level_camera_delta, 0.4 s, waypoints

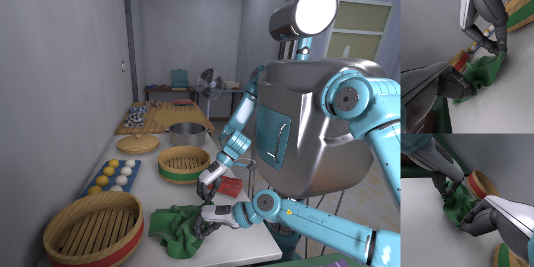R 40 449 544, -5 100 -2, -89 -5 -44, 0, tips 14 42 124, 20 50 125, 4 44 124. L 23 479 429, -33 94 7, 92 34 -19, 0, tips 14 -46 124, 22 -49 125, 5 -48 126. Base. Camera 1274, 1 36 93, 100 -3 0

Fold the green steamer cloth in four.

R499500502500500500500t505526488i499482491m501494497 L500501500500500501501t504472487i497519490m499511494 B500500500
